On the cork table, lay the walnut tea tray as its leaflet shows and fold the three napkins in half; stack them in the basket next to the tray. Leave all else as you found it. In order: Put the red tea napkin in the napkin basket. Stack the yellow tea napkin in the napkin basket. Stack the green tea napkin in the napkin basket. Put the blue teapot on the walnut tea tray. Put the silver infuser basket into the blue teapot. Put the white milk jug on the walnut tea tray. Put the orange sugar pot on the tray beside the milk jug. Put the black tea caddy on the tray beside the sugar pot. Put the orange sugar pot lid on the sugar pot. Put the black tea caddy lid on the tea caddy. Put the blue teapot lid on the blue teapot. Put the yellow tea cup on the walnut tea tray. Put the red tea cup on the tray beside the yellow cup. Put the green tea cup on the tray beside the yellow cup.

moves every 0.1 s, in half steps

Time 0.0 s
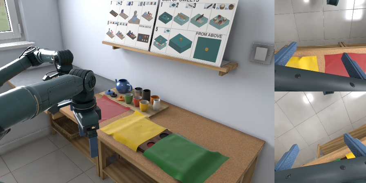C524 R462610388499600500452499588110e433548319 L423615469500600501452499588110e368571519

hold
L498496505502498499500
L492490512504494498500
L486482523505488496500
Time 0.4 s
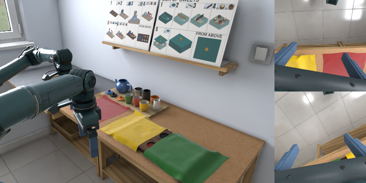C524 R462610388499600500452499588110e433548319 L422613471501600502449498586110e367570519

L482474534505484496500
L478468544507478495500
L474464551510476493500
L473462553512474493500
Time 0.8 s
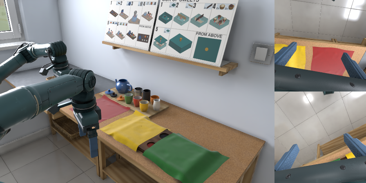C524 R462610388499600500452499588110e433548319 L417606481505599509435496576110e359568523

L473460553510474493500e447466508
L471460554510474493500e443460505
L470460552510474493500e444464502
L470460552510472493500e447468499
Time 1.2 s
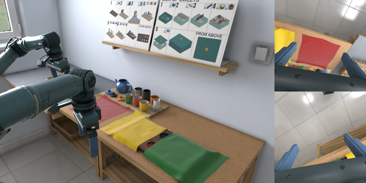C524 R462609388499600500452499588110e433548319 L411598492507598517422495563110e347560524

L471460554512472493500e446468497
L471458554512474493500e447466493
L468460553510474493500e448472492
L469460555510474493500e452476490
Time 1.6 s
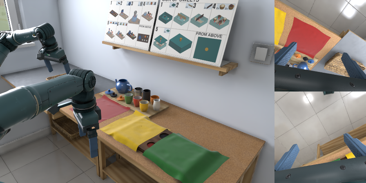C524 R462610388499600500452499588110e433548319 L403588505508596527410495542110e335554523

L471458554510474493500e456478489
L470458552510474493500e465486494
L471460554512474493500e471496497
L472464551510474493500
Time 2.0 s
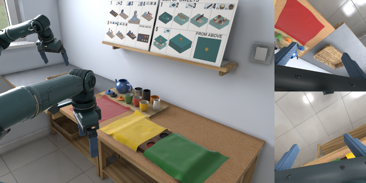C524 R462610388499600500452499588110e433548319 L397579517507593536403498523110e326551521

L473466544508478494500
L480472535509482496500
L487482525506488498500
L493488514504494498500
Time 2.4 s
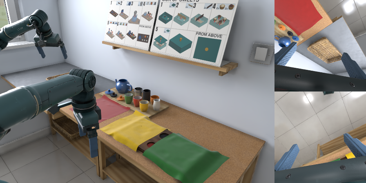C524 R462610388499600500452499588110e433548319 L393574524505591541401500511110e323551521

hold
hold
hold
hold
B504504504
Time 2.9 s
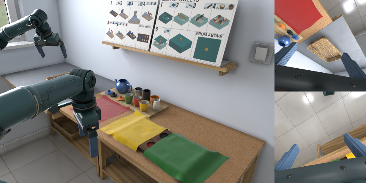C524 R462610388499600500452499588110e433548319 L392573524505591542401500511110e323551521

B510510510
B516516516
B521521521
B525526526
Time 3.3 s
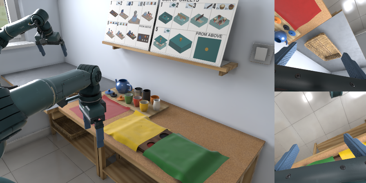C524 R465610402499600501448499585110e439549331 L389573535503590543400500507110e320551529

B529530530
L499502503 B532533534
B533535535
B534536535
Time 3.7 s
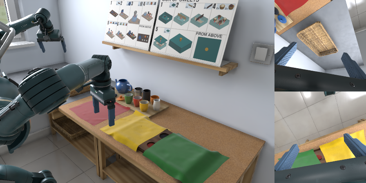C524 R469610433499600500439499579110e450548361 L380573558498591542400500496110e312551545

B533535535
B531532533
B529529530
B525526526
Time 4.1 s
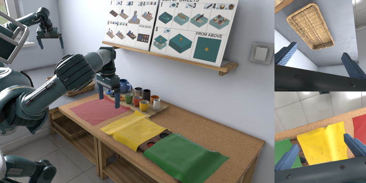C524 R469610466499600500432499573110e459548392 L368573581494591542401500486110e302551561

B520521521
B515515516
B509509510
hold
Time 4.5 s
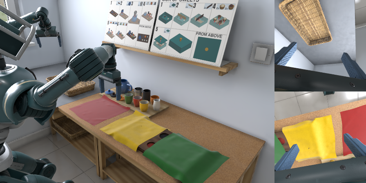C524 R469610482499600500428500569110e462548407 L362574592492591541402500481110e296551568

hold
hold
hold
hold
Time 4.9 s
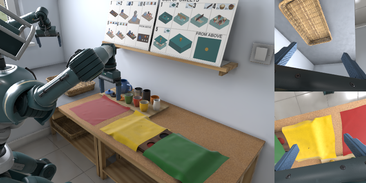C524 R469610482499600500428499569110e462548407 L362573591492591542402500481110e296551568

hold
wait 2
R503500497500502500500
R508498492502506499500
R512496488504510500500
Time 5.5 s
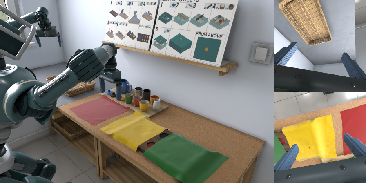C524 R469609481500600501429499571110e462549406 L362573592492591542402500481110e296551568

R517494484506514499500e493504475
R522494480508518499500e489504470
R523494477509520500500e491512465
R526496474510522502500e491518460
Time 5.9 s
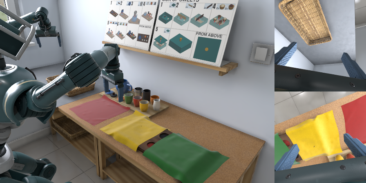C524 R474608477500600507439494579110e460551399 L362573592492591542402500481110e296551568

R528496468512526503500e489520455
R526498469515528504500e489526450
R524502470515530504500e490534452
R524506470516530506500e490540452
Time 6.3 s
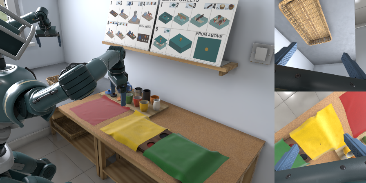C524 R479608470499598518457484589110e458557389 L362573591492591542402500481110e296551568

R521510473517530510500e493546453
R517514479519528514500e494552457
R513520486522528515500e497560464
R509522496520526515500e502566469
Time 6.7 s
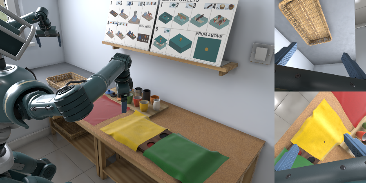C524 R483611466495594533480467592110e457569379 L362573592492591542402500481110e296551568

R503524507521522517500e506568478
R497526519521520519500e510572489
R489526531520516522500e514570498
R483524542518512523500e521568508
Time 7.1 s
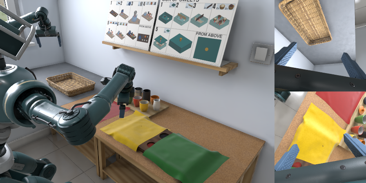C524 R483616469489588547499453588110e459585376 L362573591492591542402500481110e296551568

R477520553518508521500e524568520
R471514563516504521500e529564531 Le500500500
R465512570511502521500e534556542
R460506574509500520500e535542550
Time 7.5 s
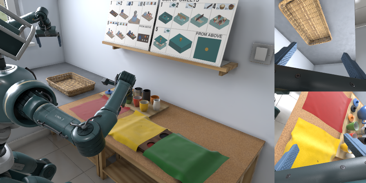C524 R476620483476577559513443581110e465599383 L362573591492591542402500481110e296551568

R458508575502500521500e536538563
R460508574494502522500e538528573
R460512569488506523500e535514576
R461514567481510521500e533506582
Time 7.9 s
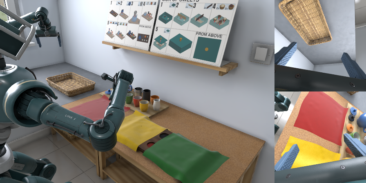C524 R468622498465574557522447582110e473605399 L362573591492590542402500481110e296551568

R465518561473512518500e530494585
R472520556466514512500e527484587
R478518549464518507500e521472584
R483518542463520501500e515470579
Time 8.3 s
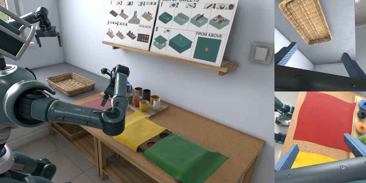C524 R460626511461582543535471589110e479602418 L362573591492591542402500481110e296551568

R487516536463522496500e509464572
R491512530466524493500e505458567
R498508525468524488500e500458561 Le500502500
R502504521472522486500e496454556
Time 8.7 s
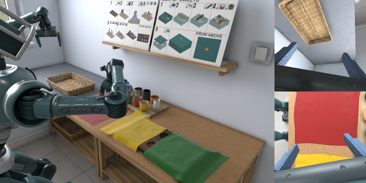C524 R458629519472593522552495585110e480593433 L362573592492591542402500481110e296551568

R507502517478520484500e494456546
R507500512482520484500e493462538
R508498509485518485500e493470529
R509498507487514486500e492474527
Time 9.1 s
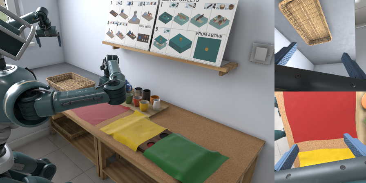C524 R459630522487599511564500577110e478585442 L362573591492591542402500481110e296551568

R507496506491512489500e494478520
R506496504494508492500e495484513
hold
R500500500499502498500
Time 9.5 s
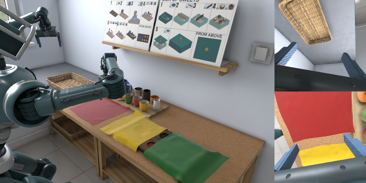C524 R461629523494600506569500573110e477581445 L362573592492591542402500481110e296551568

hold
R500500500
hold
L502502499
R500502500 L507510497497498499500
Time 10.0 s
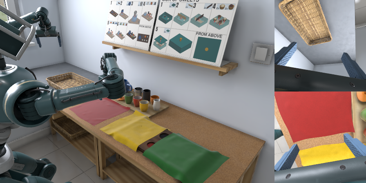C524 R461629523494600506569500572110e477581445 L362574591492591541402500481110e296551568

R500504500500500500493 L516520491497494497493
R500506500 L527530486494492496500
R500508500500500500491 L537540480491490495489
R500510500 L544552476489488496500
